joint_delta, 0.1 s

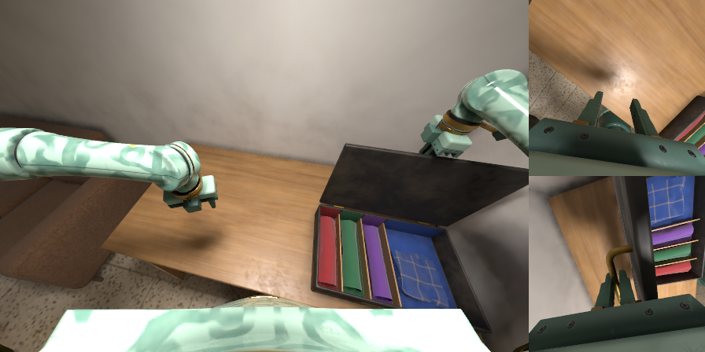R joints 63 61 -50 80 115 -123 -21, 484 -473 352, 4 -2 -100, -97 24 -5, 10. L joints 92 45 -107 129 97 -95 -50, 363 176 292, 18 6 -98, 24 -97 -1, 49. Torso joints 478. Base. Head 0 50. Camera 105 0 731, 64 0 -77, 0 -100 0

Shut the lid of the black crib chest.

R451573515623492557521497 L500500500500500500501500 B500500500 E499500
